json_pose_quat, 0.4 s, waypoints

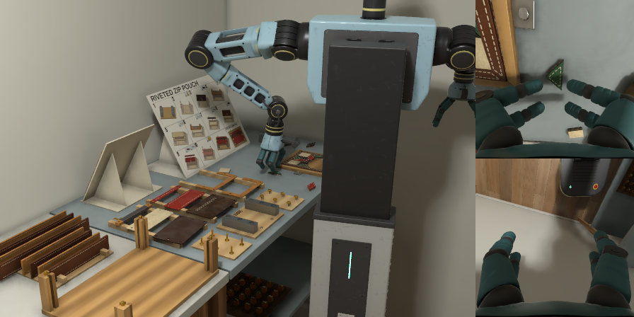R 305 -275 195, 0 0 -100, 0 100 0, 112, tips 19 -66 131, 19 66 131, -19 66 131, -19 -66 131. L 207 308 11, 1 9 -100, -99 14 0, 28, tips 19 22 109, 19 -22 109, -19 -22 109, -19 22 109. Base. Camera -1571 -73 739, 90 25 -35, 27 -96 0
{"right": {"position": [0.305, -0.275, 0.195], "rotation": [0.001, 0.000, -1.000, 0.000], "gripper": 0.112, "thumb": [0.019, -0.066, 0.131], "index": [0.019, 0.066, 0.131], "middle": [-0.019, 0.066, 0.131], "ring": [-0.019, -0.066, 0.131]}, "left": {"position": [0.207, 0.308, 0.011], "rotation": [0.034, -0.655, 0.755, 0.030], "gripper": 0.028, "thumb": [0.019, 0.022, 0.109], "index": [0.019, -0.022, 0.109], "middle": [-0.019, -0.022, 0.109], "ring": [-0.019, 0.022, 0.109]}, "base": [0.000, 0.000, 0.000]}

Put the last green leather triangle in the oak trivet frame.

{"right": {"position": [0.304, -0.275, 0.195]}, "left": {"position": [0.208, 0.308, 0.001], "gripper": 0.027, "thumb": [0.019, 0.021, 0.109], "index": [0.019, -0.021, 0.108], "middle": [-0.019, -0.023, 0.110], "ring": [-0.019, 0.023, 0.110]}}
